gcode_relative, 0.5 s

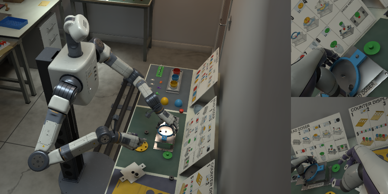R 447 -209 210, 31 75 -59, 92 -38 0, 25, tips 15 19 125, 15 74 125, 6 43 74, -10 40 66, -22 39 60. L 570 -12 85, 2 1 -100, -97 24 -2, 96, tips 15 16 122, 21 -98 125, 4 -98 125, -13 -94 122, -28 -93 108. Base. Camera 667 -1271 1405, -14 75 -64, 98 19 2

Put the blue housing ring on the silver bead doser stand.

T1 G91 G1 X0.0 Y0.0 Z0.0 A0.0 B0.0 C0.0 S25.0
T2 G91 G1 X0.2 Y-0.3 Z1.7 A0.0 B0.0 C0.0 S83.3
T2 M100 (thumb) 1.1 -1.0 1.0
